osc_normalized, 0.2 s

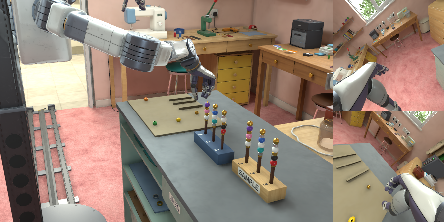R 587 -230 114, 0 0 -100, 96 28 0, 26, tips 14 26 124, 24 67 126, 7 68 126, -10 40 66, -21 39 60. L 500 375 385, 0 0 -100, -96 -29 0, 96, tips 15 12 123, 21 -106 124, 4 -106 125, -13 -107 122, -28 -104 102. Base. Camera -22 -1452 591, 33 87 -37, 93 -36 0

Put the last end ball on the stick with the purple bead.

[0.032, 0.106, -0.059, -0.001, 0.002, 0.230, 0.45, 0.000, 0.000, 0.000, 0.000, 0.000, 0.000, 0.000, 0.000, 0.000, 0.000, 0.000, 0.000, 0.000, 0.000, 0.000, 0.000, 0.000, 0.000, 0.000, 0.000, 0.000, -1.00, 0.000, 0.000, 0.000, 0.000, 0.000, 0.000, 0.000, 0.000, 0.000, 0.000, 0.000, 0.000, 0.000, 0.000, 0.000, 0.000, 0.000, 0.000]
